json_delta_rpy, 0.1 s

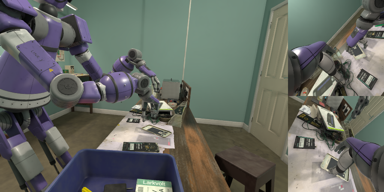R 514 126 67, 0 1 -100, 50 87 1, 66, tips 15 6 124, 24 87 126, 6 88 125, -10 40 66. L 481 255 192, 0 1 -100, -94 34 0, 96, tips 15 12 123, 21 -106 124, 4 -106 125, -13 -107 122. Base. Camera 598 -627 329, -15 97 -20, 99 16 5

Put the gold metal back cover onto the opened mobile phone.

{"right": {"position": {"x": 0.9, "y": 0.7, "z": -0.9}, "grip": 0.68}}
